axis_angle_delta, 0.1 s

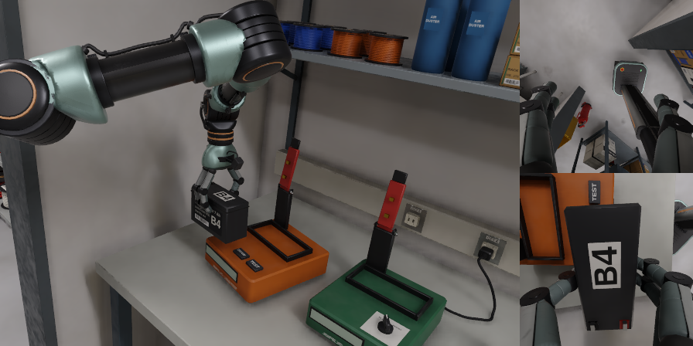R 411 -498 186, -7 -4 -100, -61 79 1, 59, tips 0 -38 145, 12 38 147, -12 37 147. L 316 322 409, 0 0 -100, 0 -100 0, 126, tips 0 75 145, 12 -74 147, -12 -74 147. Camera -485 -512 634, 92 -8 -38, -5 -99 10

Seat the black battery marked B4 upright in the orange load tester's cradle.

right position: 1.2 -4.1 0.6; rotation: -0.19 -0.04 -0.98 2.0; gripper: 4.4; thumb: 0.0 2.8 -0.7; index: 0.0 -2.3 -0.5; middle: 0.0 -2.3 -0.5
left position: -0.1 0.2 0.0; rotation: -0.81 -0.59 0.02 0.2
